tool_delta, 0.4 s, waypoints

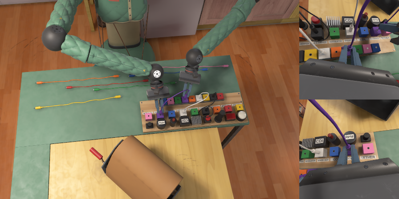R 89 1370 609, 15 70 -70, -97 -1 -22, 12. L 231 1368 704, -14 71 -69, -98 -1 20, 12. Base. Camera 1451, 2 90 44, 100 -2 0

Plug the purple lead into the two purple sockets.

R490500512500500500488 L488499512499499499488 B500500500
